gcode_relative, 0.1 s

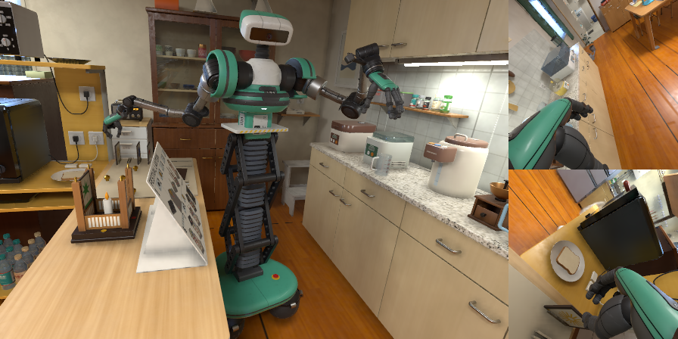R -465 -611 1016, -34 10 -93, -26 -97 -1, 20, tips 15 29 124, 24 64 125, 6 64 125, -10 40 66, -21 39 59. L 535 167 1268, 0 0 -100, -100 0 0, 96, tips 15 12 123, 21 -106 124, 4 -106 125, -13 -107 122, -28 -104 102. Base. Camera 1201 -677 1367, -83 46 -32, 47 88 6

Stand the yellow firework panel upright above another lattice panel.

T1 G91 G1 X-12.0 Y2.6 Z-7.9 A-0.1 B0.5 C0.0 S20.3
